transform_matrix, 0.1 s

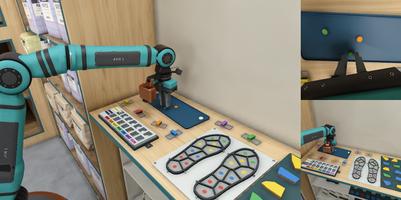R 798 -99 35, 0 0 -100, 31 -95 0, 23. Camera 327 -867 523, 41 79 -46, 87 -49 -7
matrix: 0.951 0.308 0.001 0.798 0.308 -0.951 -0.002 -0.099 0.001 0.002 -1.000 0.035; gripper: 0.023

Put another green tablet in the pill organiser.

matrix: 0.951 0.308 0.003 0.798 0.308 -0.951 -0.002 -0.099 0.002 0.003 -1.000 0.033
